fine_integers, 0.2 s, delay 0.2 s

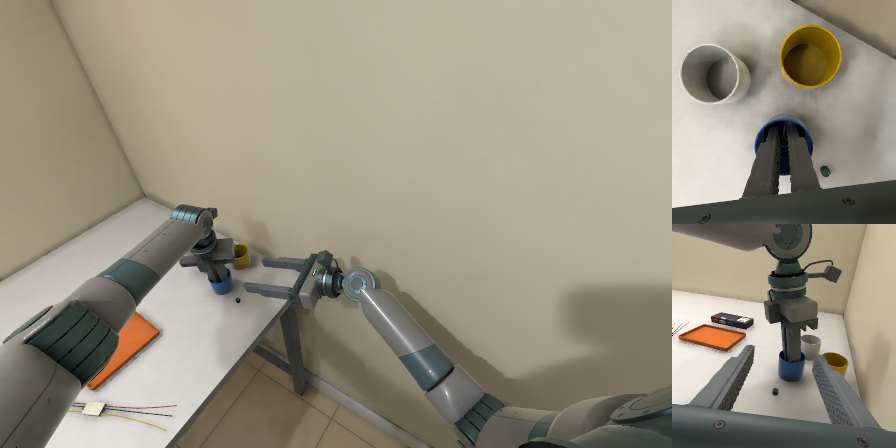R 674 -50 134, 61 76 -21, 77 -64 -6, 75. L 786 49 23, 14 -4 -99, -27 -96 0, 11. Camera 134 -32 757, 69 -28 -67, -37 -93 0
67426,-5024,13395,-18990,-8331,-14887,7501,78604,4853,2299,30801,-4283,2311,1092

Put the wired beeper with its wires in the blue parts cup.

67417,-5015,13412,-18996,-8338,-14886,7501,78506,4988,2395,30802,-4281,2311,703
